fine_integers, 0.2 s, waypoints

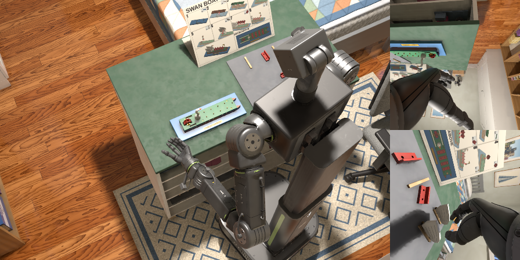R 433 -493 108, -11 -56 -82, 98 -21 1, 24, tips 13 21 105, 20 58 106, 5 58 105, -8 34 56, -18 33 50. L 341 345 226, 88 38 28, -46 52 72, 81, tips 13 10 103, 18 -89 104, 3 -90 105, -11 -90 102, -24 -88 86. Base. Camera -337 682 1866, 36 -26 -90, -62 -79 -3
43258,-49328,10773,20804,16798,-6478,2395,1266,2126,10456,1972,5763,10565,542,5798,10504,-809,3381,5564,-1778,3282,4992,34098,34535,22564,2966,13337,10695,8060,1267,1041,10328,1773,-8909,10423,334,-8960,10523,-1054,-9009,10211,-2364,-8795,8570,0,0,0

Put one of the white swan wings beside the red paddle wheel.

42744,-49713,10895,21006,16512,-6915,2408,1269,2055,10452,1985,5707,10558,538,5723,10528,-815,3451,5563,-1803,3244,4913,34092,34543,22551,2969,13339,10697,8060,1263,1028,10332,1776,-8898,10427,334,-8947,10526,-1057,-9014,10208,-2364,-8788,8574,9,4,-3
